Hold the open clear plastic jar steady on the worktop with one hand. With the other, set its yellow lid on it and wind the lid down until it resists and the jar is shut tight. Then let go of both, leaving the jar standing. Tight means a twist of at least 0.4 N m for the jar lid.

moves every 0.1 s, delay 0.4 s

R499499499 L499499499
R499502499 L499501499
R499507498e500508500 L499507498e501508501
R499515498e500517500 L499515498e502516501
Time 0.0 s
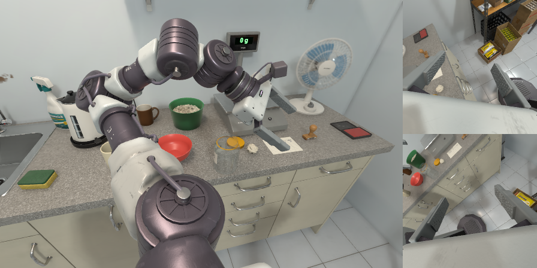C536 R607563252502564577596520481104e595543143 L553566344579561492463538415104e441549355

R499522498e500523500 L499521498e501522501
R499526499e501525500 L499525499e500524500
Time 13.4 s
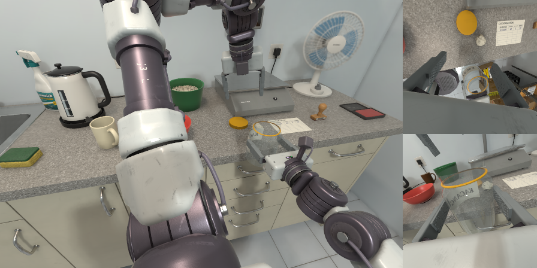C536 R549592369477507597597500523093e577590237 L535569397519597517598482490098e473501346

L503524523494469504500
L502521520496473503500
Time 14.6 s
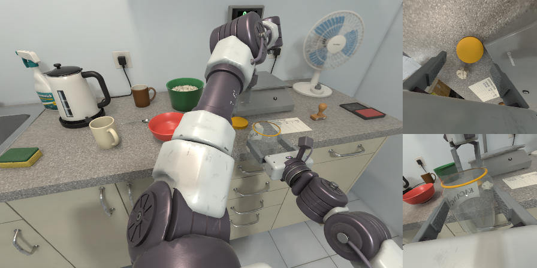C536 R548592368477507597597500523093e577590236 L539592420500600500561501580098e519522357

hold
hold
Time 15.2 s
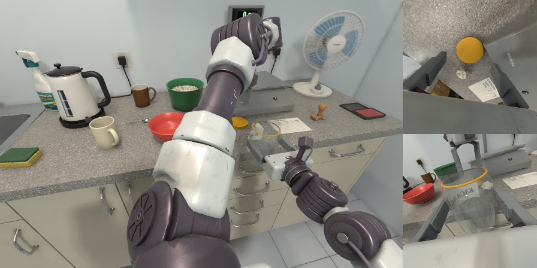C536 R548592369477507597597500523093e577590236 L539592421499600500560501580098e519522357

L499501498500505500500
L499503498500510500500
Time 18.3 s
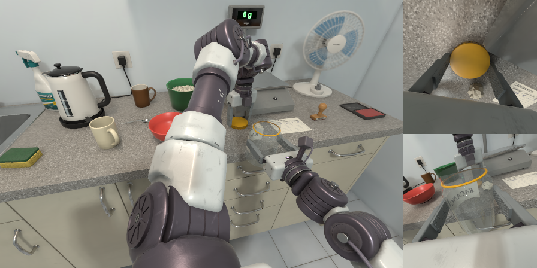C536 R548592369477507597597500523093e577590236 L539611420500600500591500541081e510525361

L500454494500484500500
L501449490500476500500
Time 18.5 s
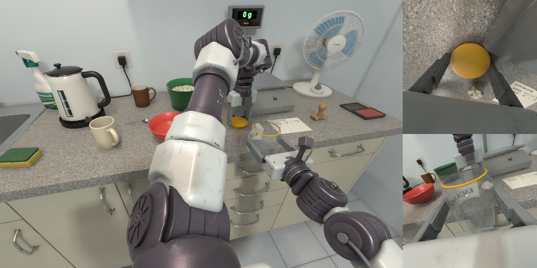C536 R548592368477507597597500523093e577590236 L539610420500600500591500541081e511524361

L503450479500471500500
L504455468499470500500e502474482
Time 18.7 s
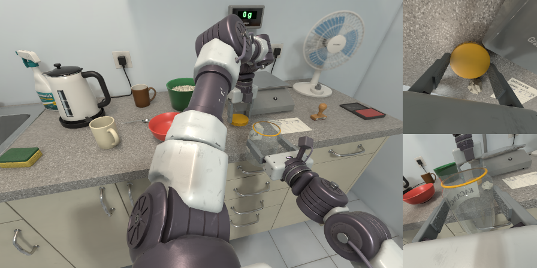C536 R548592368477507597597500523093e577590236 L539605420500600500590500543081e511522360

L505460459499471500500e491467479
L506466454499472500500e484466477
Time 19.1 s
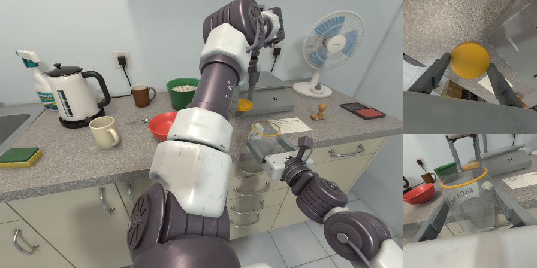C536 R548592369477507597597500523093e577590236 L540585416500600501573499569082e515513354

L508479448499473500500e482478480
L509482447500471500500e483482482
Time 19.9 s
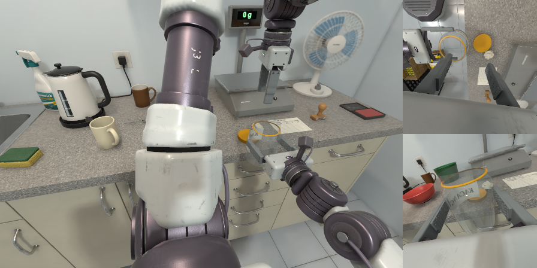C536 R548592369477507597597500523093e577590237 L546562380500600501502499600073e498490337

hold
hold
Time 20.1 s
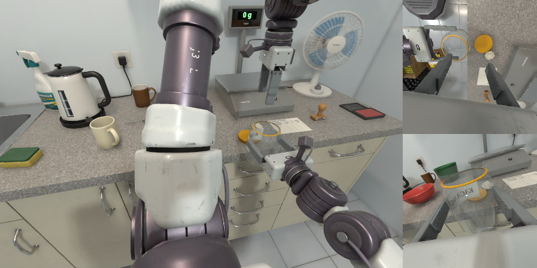C536 R548592369477507597597500523093e577590237 L547563379500600501501499600073e498490337

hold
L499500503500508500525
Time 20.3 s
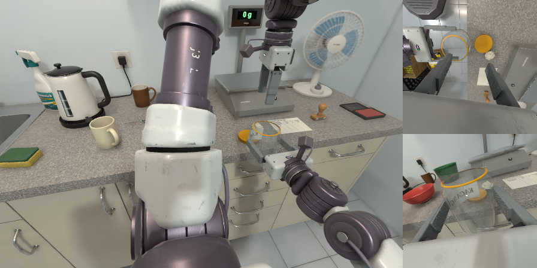C536 R548592369477507597597500523093e577590237 L547563379500600501501499600073e498490336

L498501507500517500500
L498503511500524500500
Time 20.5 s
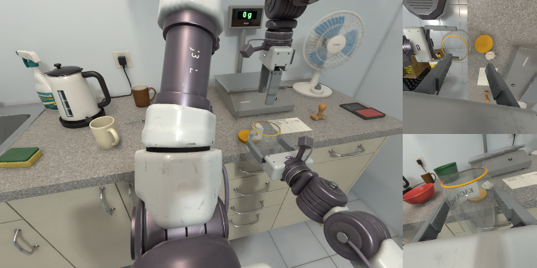C536 R548592369477507597597500523093e577590237 L547563379500600501501499600073e498490337

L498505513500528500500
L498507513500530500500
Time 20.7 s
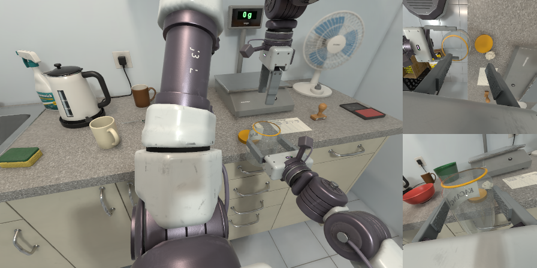C536 R548592369477507597597500523093e577590237 L547563379500600500503500600073e498490336

L498509513501531500500e508508508
L498511512501531500500e506511512
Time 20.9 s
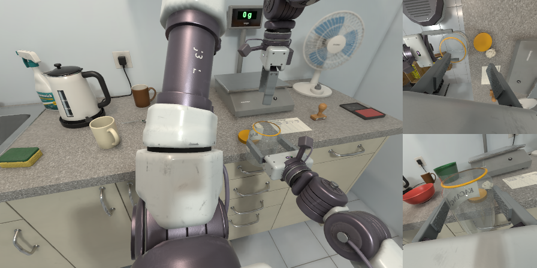C536 R548592369477507597597500523093e577590237 L546563381500600500518500598083e499490336

L498513511500530500500e505511513
L498516510500530500500e504512513
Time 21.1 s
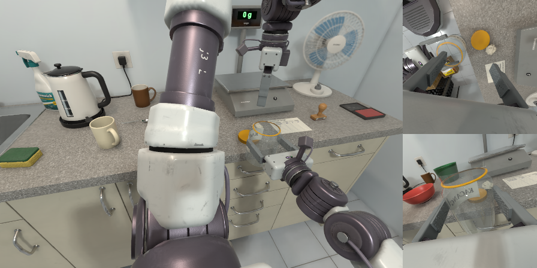C536 R548592369477507597597500523093e577590237 L546565384500600500538500592098e501490336

L498519509500531500500e503513514
L499523508500531500500
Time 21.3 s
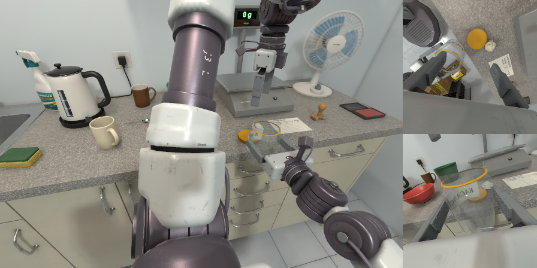C536 R548592369477507597597500523093e577590237 L546567388500600500559500581098e502491337

L499526507500530499500
L499529504501527499500
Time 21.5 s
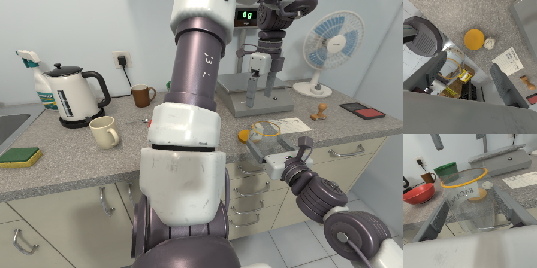C536 R548592369477507597597500523093e577590237 L546570390500600500575500566098e503493340

L499529502501524500500
L499524500500518500500
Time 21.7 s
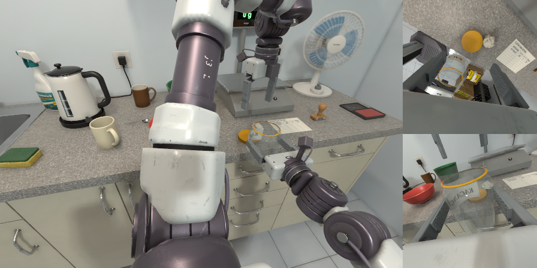C536 R548592369477507597597500523093e577590237 L546575392500600499588500547098e503496342

L499518499500512500500
L499511498501506500500
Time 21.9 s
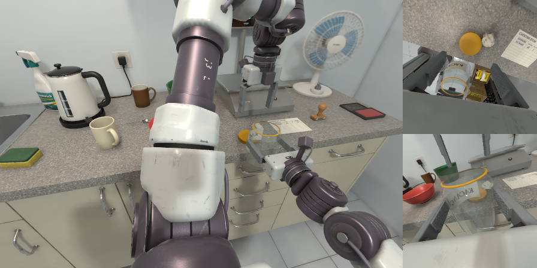C536 R548592369477507597597500523093e577590237 L545581394500600499596500527098e503498345

L499505498501503499500
hold
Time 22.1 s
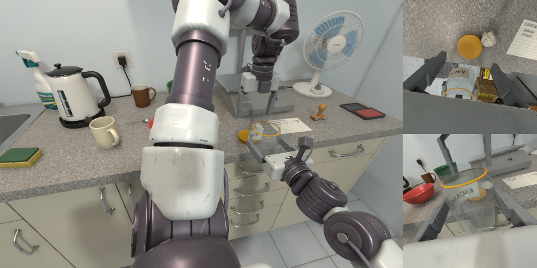C536 R548592369477507597597500523093e577590236 L546587394500600500599500511098e502500347

L499499499500500500500
L499499499
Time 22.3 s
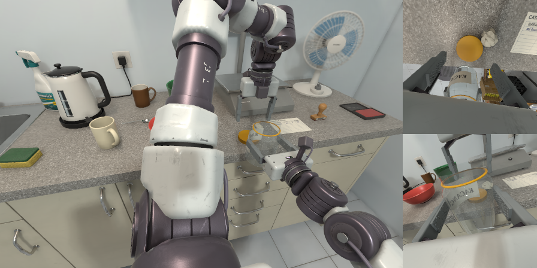C536 R548592369477507597597500523093e577590236 L546591394500600499600500503098e502502348

hold
L499499498
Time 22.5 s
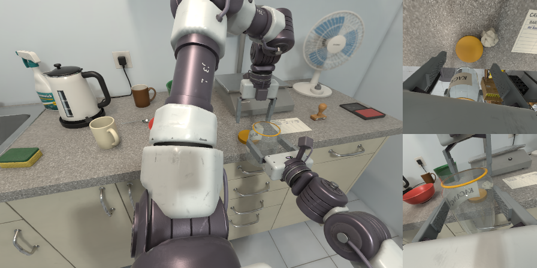C536 R548592369477507597597500523093e577590236 L546592394500600500600500502098e501502349

hold
L499503498
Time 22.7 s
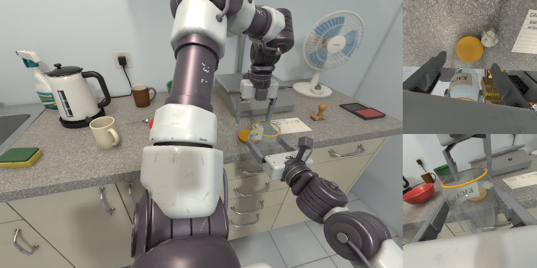C536 R548592369477507597597500523093e577590236 L546592394500600500600500502098e501502349

L499511499
L498519499
L498525499
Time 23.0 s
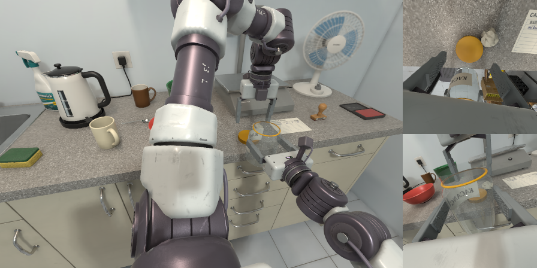C536 R548592369477507597597500523093e577590236 L546592394500600500600500502098e501502349

L499526499
L499523499
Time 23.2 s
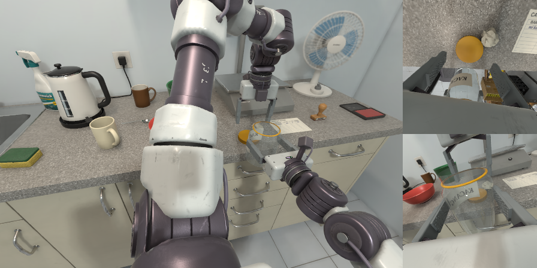C536 R548592369477507597597500523093e577590237 L546593394500600500600500502098e501502349

L499517499
L499513498
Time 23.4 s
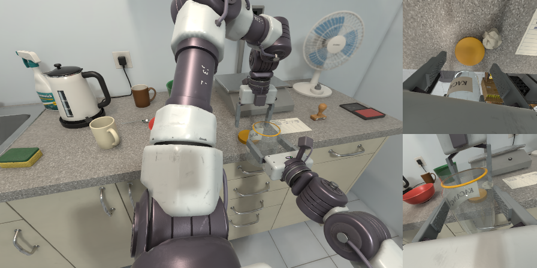C536 R548592369477507597597500523093e577590237 L545598394500600500600500502098e501504351

L500510498
L499508498
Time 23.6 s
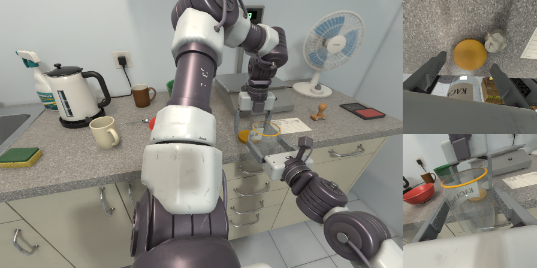C536 R548592369477507597597500523093e577590236 L545604394500600500600500502098e500507353

L499505499
hold
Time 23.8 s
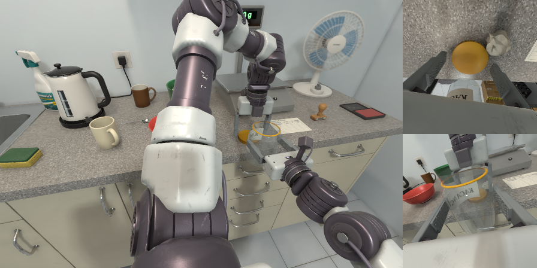C536 R548592369477507597597500523093e577590236 L545608394500600500600500502098e500509354

hold
L499498498500500500475
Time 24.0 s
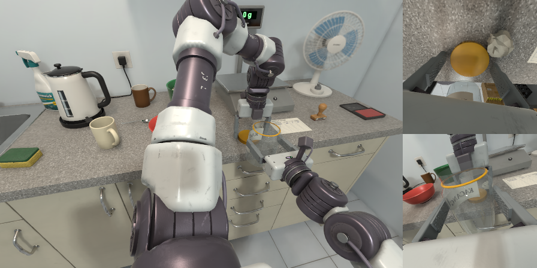C536 R548592369477507597597500523093e577590236 L545610394500600500600500502098e500511355

hold
L499499499
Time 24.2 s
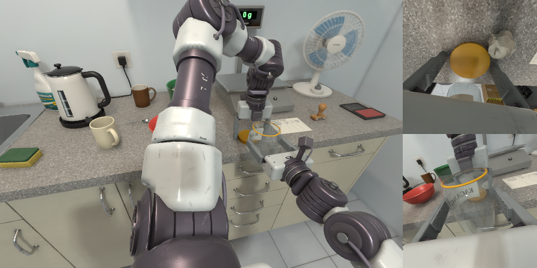C536 R548592369477507597597500523093e577590236 L545611394500600500600500502098e500512356

L499499499
hold
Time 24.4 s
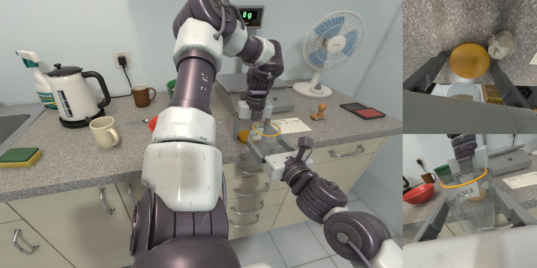C536 R548592369477507597597500523093e577590236 L545611394500600500600500502098e500512356

hold
hold
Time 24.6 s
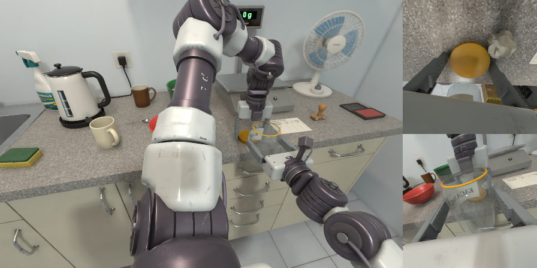C536 R548592369477507597597500523093e577590236 L545611394500600500600500502087e500512356

hold
hold
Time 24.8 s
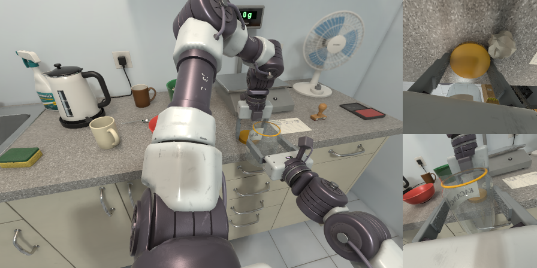C536 R548592369477507597597500523093e577590236 L545611394500600500600500502081e500512356

hold
hold
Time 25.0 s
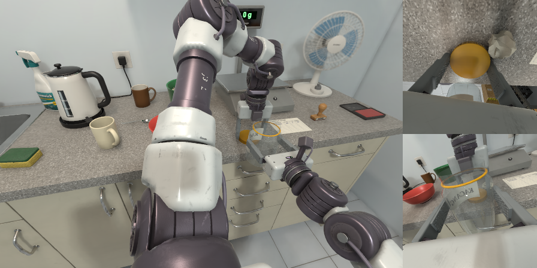C536 R548592369477507597597500523093e577590236 L545611394500600500600500502081e500512356

hold
L500498500
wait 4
L497493498
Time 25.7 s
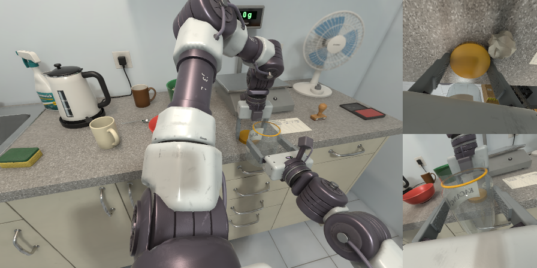C536 R548592369477507597597500523093e577590236 L545611395500600500600500502081e501512356

L495486497
L495476497500498500500
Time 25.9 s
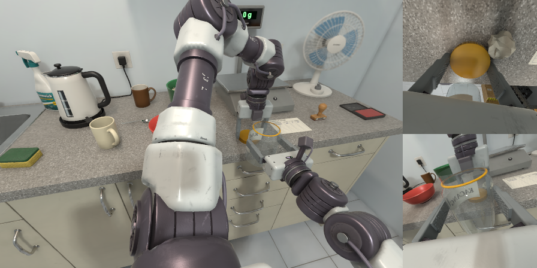C536 R548592369477507597597500523093e577590236 L546611395500600500600500502081e501512356

L496466498500494500500
L497456498500486500500
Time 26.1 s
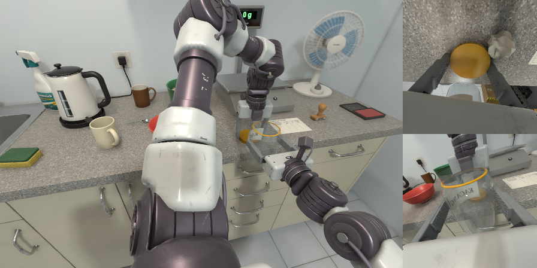C536 R548592369477507597597500523093e577590236 L546611395500600500600500502081e501512356

L498451498500477500500
L499450498500471500500
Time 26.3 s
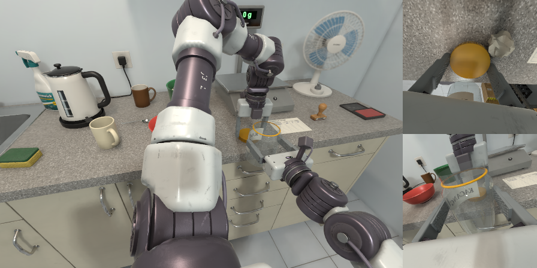C536 R548592369477507597597500523093e577590236 L545608394500600500600500502081e499510355

L500453498500467501500
L500460496500466501500
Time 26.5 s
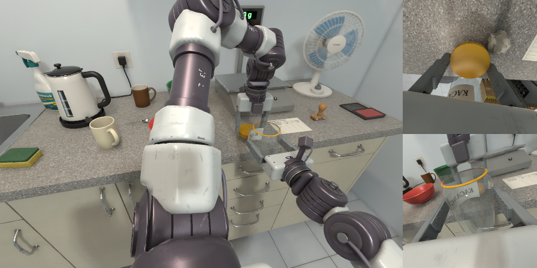C536 R548592369477507597597500523093e577590236 L544602394500600500600500506081e499507353

L501465493500466500500
L501471489499466500500
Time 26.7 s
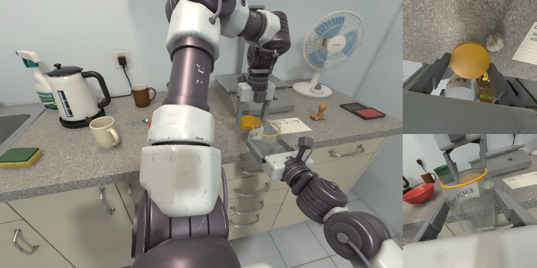C536 R548592369477507597597500523093e577590236 L544591394500600500598500522081e498503350

L502477485499466500500e508494491
L503485480500466500500e500493492
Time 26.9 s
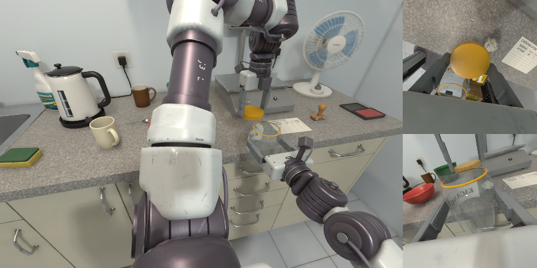C536 R548592369477507597597500523093e577590237 L544581394500600500590500544081e500499346

L504489475500466500500e494492492
L504493470500465500500e490494495
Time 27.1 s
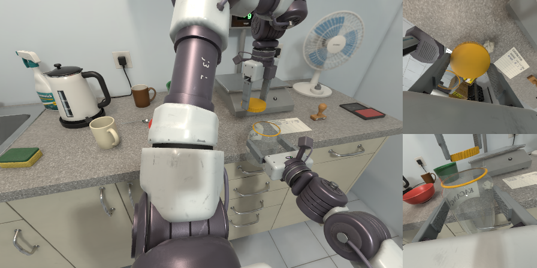C536 R548592369477507597597500523093e577590237 L544574393500600500575500566081e502497344

L504495467500466500500e489495495
L504497467500469500500e490496496
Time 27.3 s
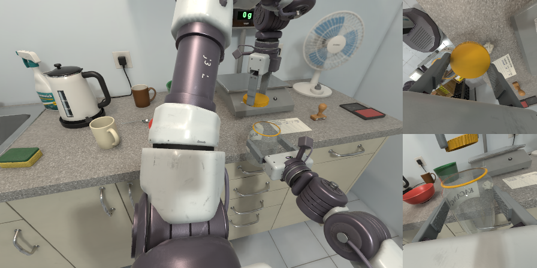C536 R548592369477507597597500523093e577590237 L545569391500600500556500583081e503495342

L504498470499473500500e492499498
L504499476499479500500e495501501
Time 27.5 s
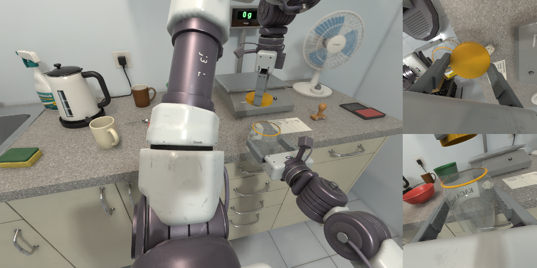C536 R548592369477507597597500523093e577590237 L546567386500600500534500594081e501493340

L503500483499485500500e498499499
L501500490500491500500e500498497
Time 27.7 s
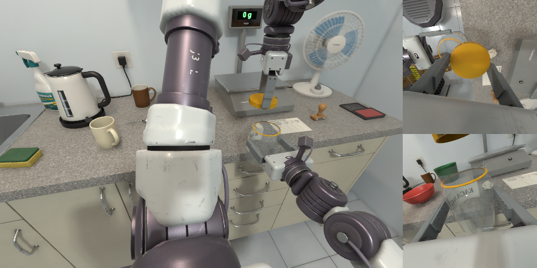C536 R548592369477507597597500523093e577590237 L547566379500600500510500600081e497492339

L500499494500496500500e501498497
L499499496e501499498
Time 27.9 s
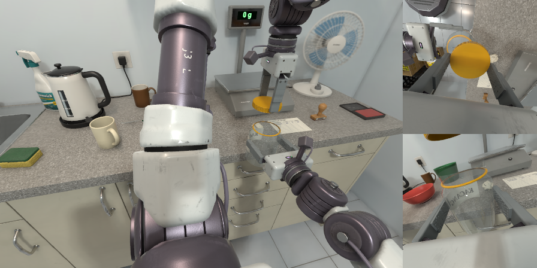C536 R548592369477507597597500523093e577590237 L548565373500600501489499599081e495491338

hold
hold
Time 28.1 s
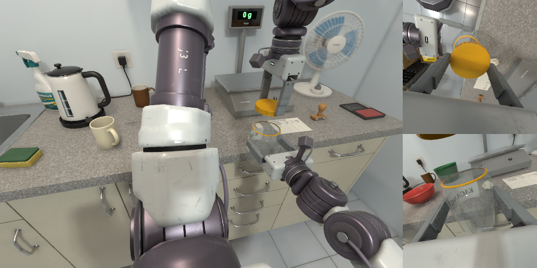C536 R548592369477507597597500523093e577590237 L549566369500600500478500598081e494491338

hold
L500506498
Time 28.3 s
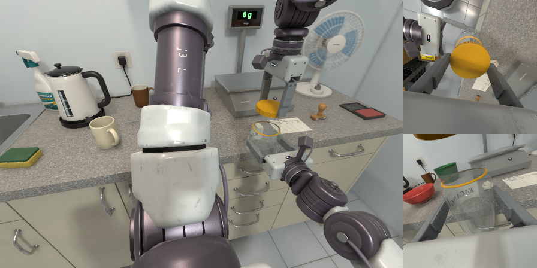C536 R548592369477507597597500523093e577590237 L549566368500600500474500597081e494490337

L500513498
L499517499
